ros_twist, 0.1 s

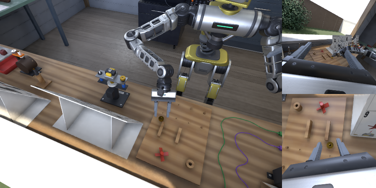R 531 -199 66, 54 13 -83, 23 -97 -1, 48. L 404 177 364, 66 -75 -7, -74 -66 10, 110. Base. Camera 952 -175 716, -61 -19 -77, -30 95 0

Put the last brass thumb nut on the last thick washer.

right_twist: {linear: {x: 0.003, y: 0.002, z: -0.004}, angular: {x: 0.00, y: 0.00, z: 0.00}}
right_gripper: {position: 0.048}
left_twist: {linear: {x: 0.000, y: 0.000, z: 0.000}, angular: {x: 0.00, y: 0.00, z: 0.00}}
left_gripper: {position: 0.110}
cmd_vel: {linear: {x: 0.000, y: 0.000}, angular: {z: 0.00}}
